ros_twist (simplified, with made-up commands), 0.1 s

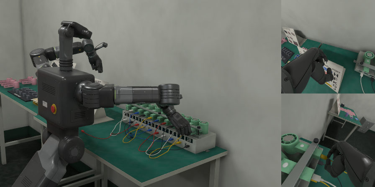R 530 -295 99, 33 -1 -94, -4 -100 0, 0, tips 16 37 106, 19 55 109, 6 45 63, -10 42 56, -22 42 51. L 472 427 321, 15 -26 -96, -65 -75 10, 13, tips 17 -27 107, 17 -67 108, 7 -43 74, -10 -40 66, -22 -40 59. Base. Camera -777 -1542 776, 61 76 -25, 78 -62 1

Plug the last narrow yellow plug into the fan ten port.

right_twist: {linear: {x: 0.007, y: 0.000, z: 0.006}, angular: {x: 0.01, y: 0.00, z: -0.12}}
right_gripper: {position: 0.000}
right_thumb: {thumb_x: 0.000, thumb_y: 0.000, thumb_z: 0.000}
right_index: {index_x: 0.000, index_y: 0.000, index_z: 0.000}
right_middle: {middle_x: 0.000, middle_y: 0.000, middle_z: 0.000}
right_ring: {ring_x: 0.000, ring_y: 0.000, ring_z: 0.000}
right_little: {little_x: 0.000, little_y: 0.000, little_z: 0.000}
left_twist: {linear: {x: 0.000, y: 0.000, z: 0.000}, angular: {x: 0.00, y: 0.00, z: 0.00}}
left_gripper: {position: 0.013}
left_thumb: {thumb_x: 0.000, thumb_y: 0.000, thumb_z: 0.000}
left_index: {index_x: 0.000, index_y: 0.000, index_z: 0.000}
left_middle: {middle_x: 0.000, middle_y: 0.000, middle_z: 0.000}
left_ring: {ring_x: 0.000, ring_y: 0.000, ring_z: 0.000}
left_little: {little_x: 0.000, little_y: 0.000, little_z: 0.000}
cmd_vel: {linear: {x: 0.000, y: 0.000}, angular: {z: 0.00}}
